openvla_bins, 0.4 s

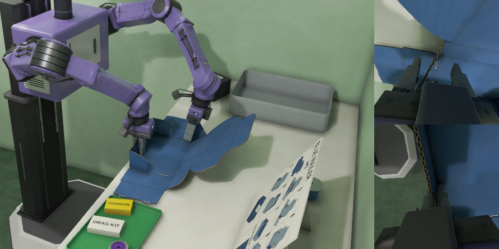R -161 83 1595, -3 80 60, 96 19 -21, 7. L 13 27 1667, -25 80 54, -27 48 -84, 60. Base. Camera 1670, 7 -86 -51

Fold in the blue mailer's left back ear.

128 128 128 128 128 128 0 128 128 128 128 128 128 1 128 128 128
